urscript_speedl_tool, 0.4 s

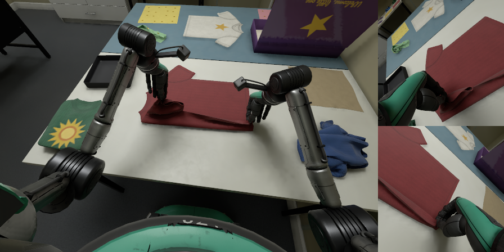R 212 467 323, -3 95 -30, 11 30 95, 0, tips 17 48 121, 21 57 126, 4 52 124, -12 48 122, -27 50 109. L -98 413 390, -4 95 -30, -11 -30 -95, 0, tips 14 -45 123, 21 -50 126, 3 -46 125, -13 -47 122, -28 -49 109. Base. Head 6 51. Camera 1296, -1 84 54, 100 1 0

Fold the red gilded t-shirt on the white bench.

speedl(in_tool([0.000, 0.026, 0.003, 0.32, 0.00, 0.00]), a=5) # right
rq_move(255) # right
set_thumb([0.000, 0.000, 0.000]) # right
set_index([0.000, 0.000, 0.000]) # right
set_middle([0.000, 0.000, 0.000]) # right
set_ring([0.000, 0.000, 0.000]) # right
set_little([0.000, 0.000, 0.000]) # right
speedl(in_tool([0.002, -0.084, 0.024, -0.33, 0.00, 0.00]), a=5) # left
rq_move(255) # left
set_thumb([0.000, 0.000, 0.000]) # left
set_index([0.000, 0.000, 0.000]) # left
set_middle([0.000, 0.000, 0.000]) # left
set_ring([0.000, 0.000, 0.000]) # left
set_little([0.000, 0.000, 0.000]) # left
set_base([0.000, 0.000, 0.000])
set_head([0.00, 0.00])
